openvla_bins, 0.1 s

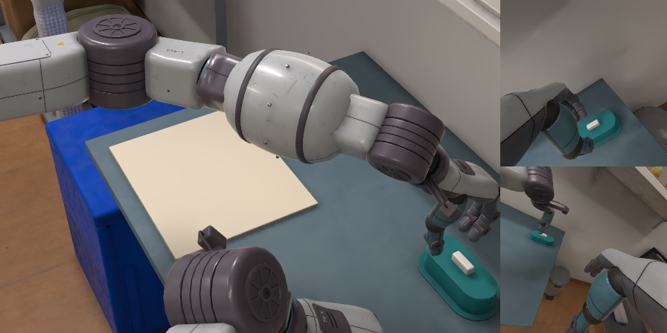R 89 244 865, 0 73 69, 98 -13 14, 119, tips 21 -14 152, 30 130 154, 6 130 155. L 311 107 1195, 0 73 68, -87 33 -36, 47, tips 21 -24 153, 29 -91 154, 5 -91 154. Base. Camera 1025, 0 -73 -69

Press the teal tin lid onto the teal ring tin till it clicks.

128 128 128 128 128 128 255 128 128 128 128 128 128 128 128 128 115 126 122 128 128 128 107 128 128 128 128 128 128 128 128 128 128 128 128
